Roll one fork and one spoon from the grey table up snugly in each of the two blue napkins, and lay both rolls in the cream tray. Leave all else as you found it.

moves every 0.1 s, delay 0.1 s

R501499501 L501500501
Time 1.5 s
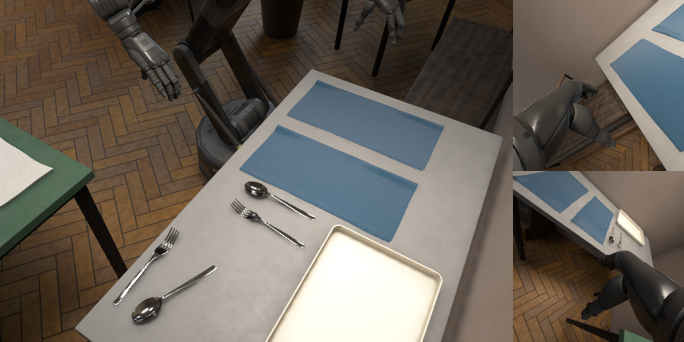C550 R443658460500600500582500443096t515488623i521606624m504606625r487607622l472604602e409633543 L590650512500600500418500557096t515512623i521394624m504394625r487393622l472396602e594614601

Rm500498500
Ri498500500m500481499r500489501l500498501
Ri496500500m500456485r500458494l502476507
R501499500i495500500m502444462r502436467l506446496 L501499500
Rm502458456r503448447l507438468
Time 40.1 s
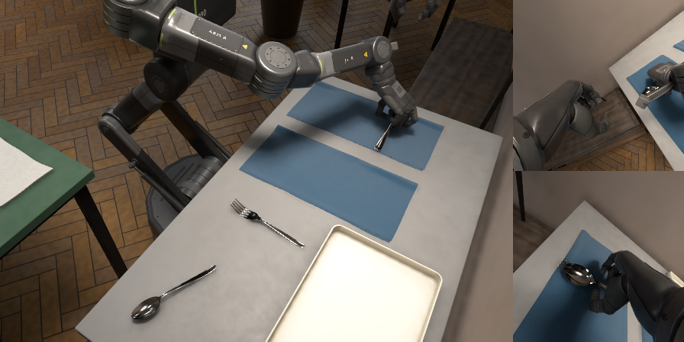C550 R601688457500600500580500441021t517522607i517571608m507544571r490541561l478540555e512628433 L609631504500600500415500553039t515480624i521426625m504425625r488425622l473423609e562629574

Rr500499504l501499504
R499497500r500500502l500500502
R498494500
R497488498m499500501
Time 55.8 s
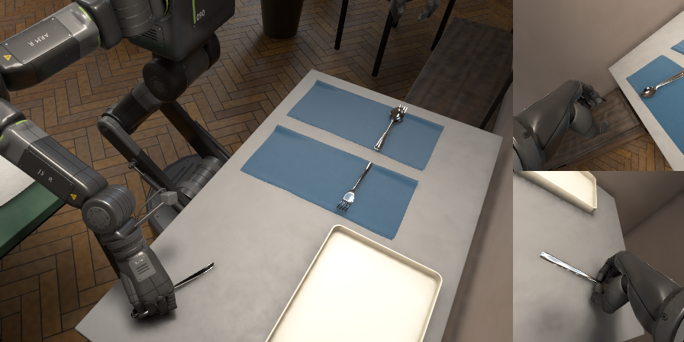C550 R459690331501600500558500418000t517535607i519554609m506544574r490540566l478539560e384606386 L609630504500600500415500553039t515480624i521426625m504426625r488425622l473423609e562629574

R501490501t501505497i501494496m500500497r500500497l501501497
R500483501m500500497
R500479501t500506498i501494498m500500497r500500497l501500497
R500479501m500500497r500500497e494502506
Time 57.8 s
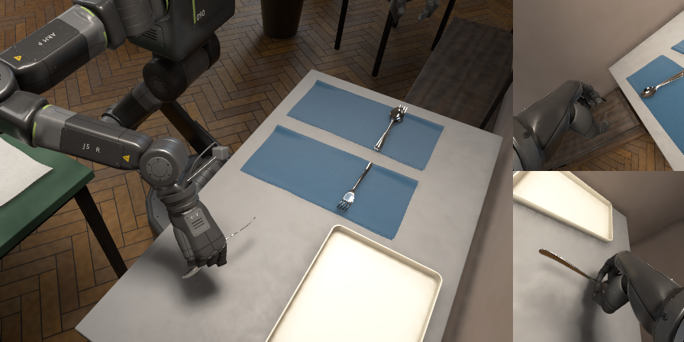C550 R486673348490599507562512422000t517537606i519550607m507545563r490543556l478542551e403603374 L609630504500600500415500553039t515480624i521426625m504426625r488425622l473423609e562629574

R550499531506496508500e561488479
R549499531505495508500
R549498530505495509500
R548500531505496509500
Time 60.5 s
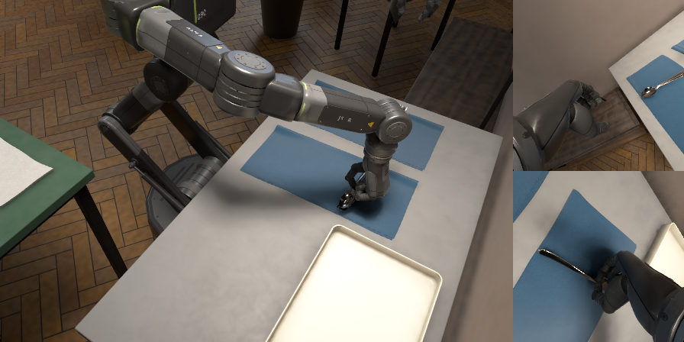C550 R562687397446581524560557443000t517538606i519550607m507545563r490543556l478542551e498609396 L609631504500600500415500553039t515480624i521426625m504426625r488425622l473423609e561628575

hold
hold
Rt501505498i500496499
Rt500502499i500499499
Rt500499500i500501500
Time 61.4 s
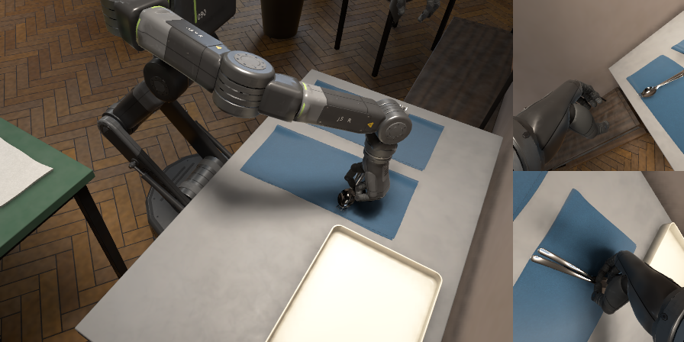C550 R562687397446581524560557443000t517536606i519552608m507545563r490543556l478542551e497609396 L609631504500600500415500553039t515480624i521426625m504426625r488425622l473423609e561628574

Rt499487501i498516500m500498507r500498506l501498505
Ri498514500m500500505r500499504l501499503
Ri499509500m499500506r500498506l501498505
Rt500499499r500499505
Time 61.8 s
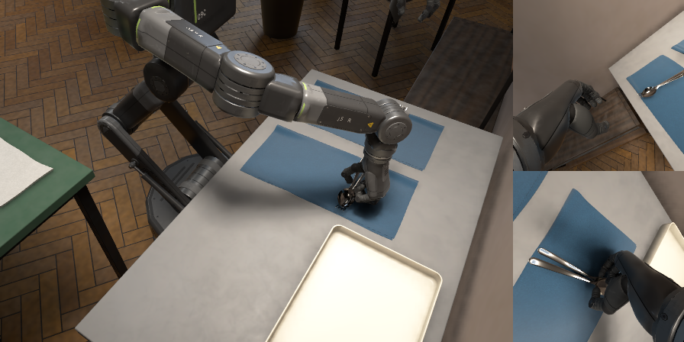C550 R562687397446581524560557443018t516523607i517569608m507544570r490541561l478540555e497609396 L609631504500600500415500553039t515480624i521426625m504426625r488425622l473423609e561628574

Rl500499504
hold
R499496500r500500501
R499493500500500499500
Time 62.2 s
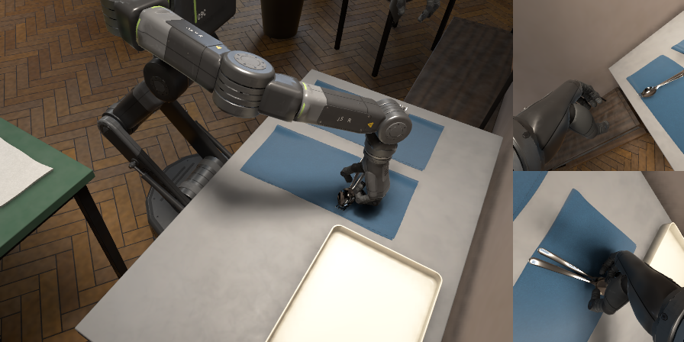C550 R562687397446581524560557443019t517523606i517571608m506544574r490540565l478539560e497609396 L609631504500600500415500553039t515480624i521426625m504426625r488425622l473423609e561628574

R501486501498499496500
R503481502496497491500
R505480503494496486500
R506483504494495483500e483481483
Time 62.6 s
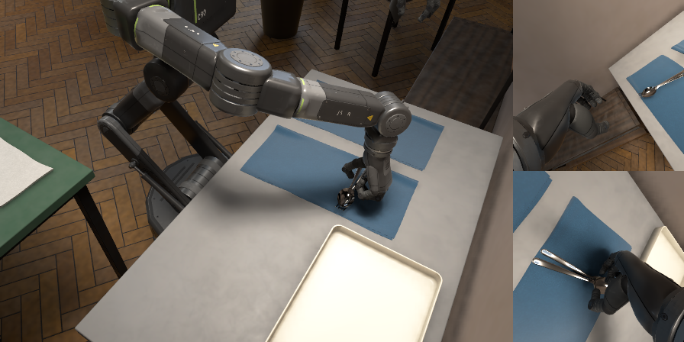C550 R563682397451584521564552443019t517523606i517571608m506544574r490540566l478539560e495605393 L609631504500600500415500553039t515480624i521426625m504426625r488425622l473423609e561628574

R507485505494495482500
R507486505494496482500
R507488505494496481500
R507488505494496481500
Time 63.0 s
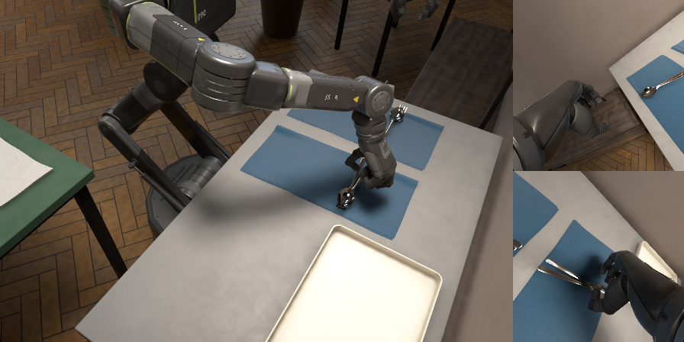C550 R567677399471595510577529444019t517523606i517571608m506544574r490540566l478539560e489599386 L609630504500600500415500553039t515480624i521426625m504425625r488425622l473423609e562629574

R505490504494497484500
R504491504495498486500
R503494503497499490500
R502495502499499493500
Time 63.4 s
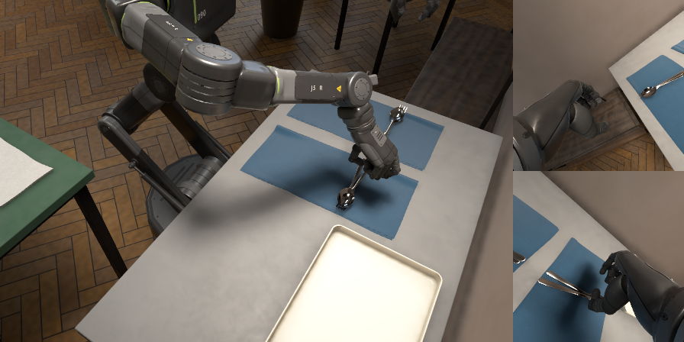C550 R571673400494600501584506446019t517523606i517571608m506544574r490540566l478539560e484597383 L609630504500600500415500553039t515480624i521426625m504426625r488425622l473423609e562629574

hold
hold
hold
Rt500499501i500501502m500500501
Rt501494509i499508511m500501512r500500503l501500501
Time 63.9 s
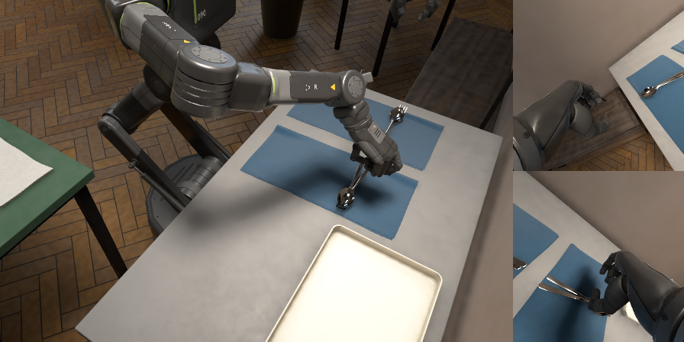C550 R572672401500600500585500447019t517523606i517571608m506544574r490540566l478539560e482597382 L609631504500600500415500553039t515480624i521426625m504426625r488425622l473423609e562629574

Rt502482517i501521517m499510532r499502527l502497513
Rt500472516i503527514m498539547r497527551l499509537
Rt500472508i504522506m498559538r494557551l494540547
Rt498483501i504510501m499552519r499559529l491566528
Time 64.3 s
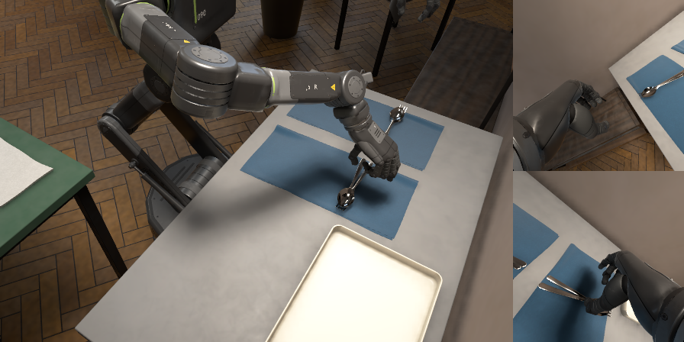C550 R572672401500600500585500447077t517496624i519600625m504577622r487563616l478547597e482597382 L609630504500600500415500553039t515480624i521426625m504426625r488425622l473423609e562629574

Rt498493499i502506499m500525503r500542506l494556506
Rt498497499m500510499r502516498l498530493
Rr500508499l500509496
Rr500504499l500503498
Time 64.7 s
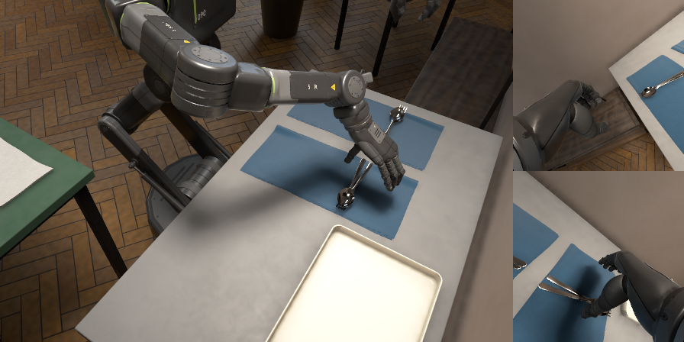C550 R572672401500600500585500447096t515489623i521606624m504605625r487604622l472603603e482597382 L609631504500600500415500553039t515480624i521426625m504426625r488425622l473423609e562629574

hold
Rl501500500
Rl500501500
hold
hold
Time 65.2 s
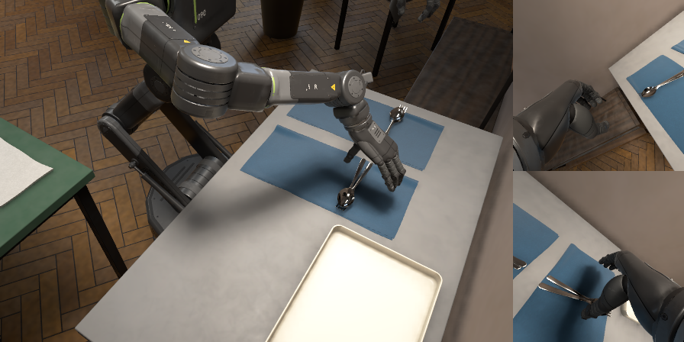C550 R572672401500600500585500447096t515488623i521606624m504606625r487607621l472605602e482597382 L609631504500600500415500553039t515480624i521426625m504426625r488425622l473423609e562629574

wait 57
R501499499t500508501i500494501m500497500r500497500l500498501 L499503494
R503500498t500513501i500488501m500491500r500492500l501494503 L500508486
R506501496t500517501i500485501m500487500r500488500l501492504e506499504 L502517474
R508502494t500514500i500487500m500487500r500488500 L504523465
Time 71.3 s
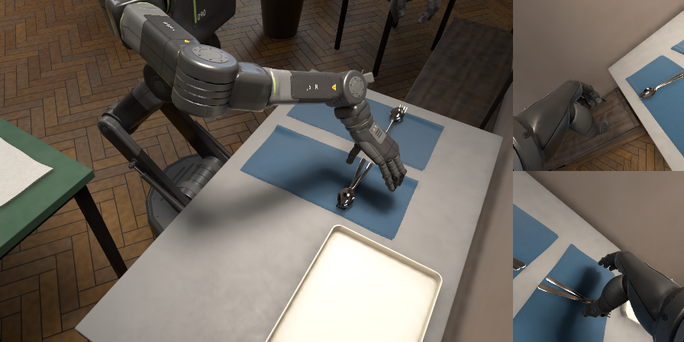C550 R573672400500600500585500447086t515498624i521597625m504600625r487601621l472601604e483597382 L610633501500600500415500553039t515480624i521426625m504426625r488425622l473423609e562630571

R512502491t500514500i500488500m500487500r500488500l500495502 L504529458
R514504490499500500500t500514500i500488500m500488500r500488500l500494503 L504531455
R515505490t500507500i500488500m500488500r500488500l500490503 L504532454
R516507489t500504500i500495500m500488500r500488500l500486502 L504533453
